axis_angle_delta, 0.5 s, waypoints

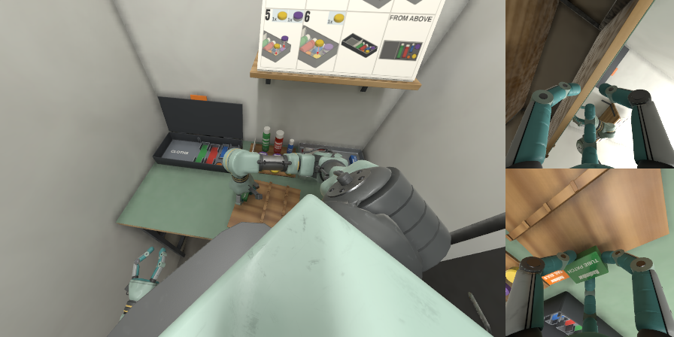R 380 -268 853, 4 -7 -100, 45 89 -4, 43, tips 0 -32 145, 24 14 145, -25 15 145. L 439 111 777, 66 -75 0, 66 58 49, 33, tips 0 25 147, 21 -12 147, -22 -12 147. Base. Head -42 52. Camera 80 -51 1504, 46 -41 -79, -67 -74 0

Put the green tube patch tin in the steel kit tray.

right position: -1.2 -0.8 3.2; rotation: -0.01 0.82 0.57 0.1; gripper: 2.8; thumb: 0.0 0.9 -0.3; index: -1.0 -0.5 -0.4; middle: 1.1 -0.9 -0.4
left position: 0.0 0.0 0.0; gripper: 3.3; thumb: 0.0 0.0 0.0; index: 0.0 0.0 0.0; middle: 0.0 0.0 0.0
base: 0.0 0.0 0.0
